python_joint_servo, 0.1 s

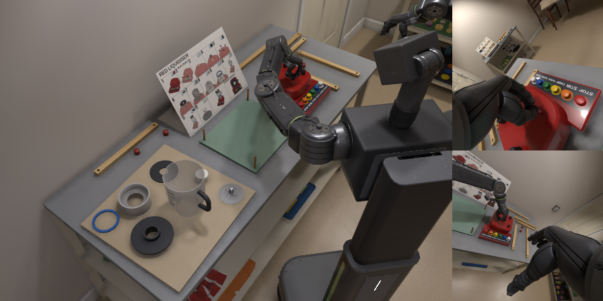R joints 146 52 -110 114 107 -72 41, 449 -155 1286, 0 0 -100, 94 35 0, 81, tips 13 -10 103, 18 89 104, 3 90 105, -11 90 102, -24 88 86. L joints 76 18 -66 43 94 -68 -50, 677 100 992, 0 0 -100, -39 92 0, 10, tips 13 -28 104, 20 -49 105, 6 -51 105, -9 -36 47, -18 -35 43. Torso joints 763. Base. Camera -658 556 2051, 67 -8 -74, -13 -99 -1
right.servo_j([2.547, 0.901, -1.915, 1.986, 1.863, -1.250, 0.721])
right.gripper.move(0.081)
right.move_thumb(0.013, -0.010, 0.103)
right.move_index(0.018, 0.089, 0.104)
right.move_middle(0.003, 0.090, 0.105)
right.move_ring(-0.011, 0.090, 0.102)
right.move_little(-0.024, 0.088, 0.086)
left.servo_j([1.334, 0.306, -1.146, 0.747, 1.634, -1.183, -0.868])
left.gripper.move(0.010)
left.move_thumb(0.013, -0.028, 0.104)
left.move_index(0.020, -0.049, 0.105)
left.move_middle(0.006, -0.051, 0.105)
left.move_ring(-0.009, -0.036, 0.047)
left.move_little(-0.018, -0.035, 0.043)
torso.move(0.763)
base.move(0.000, 0.000, 0.000)

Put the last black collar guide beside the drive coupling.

left.servo_j([1.314, 0.297, -1.144, 0.733, 1.630, -1.166, -0.885])
left.gripper.move(0.000)
left.move_thumb(0.013, -0.038, 0.100)
left.move_index(0.019, -0.047, 0.104)
left.move_middle(0.005, -0.044, 0.101)
left.move_ring(-0.009, -0.037, 0.047)
left.move_little(-0.018, -0.034, 0.044)
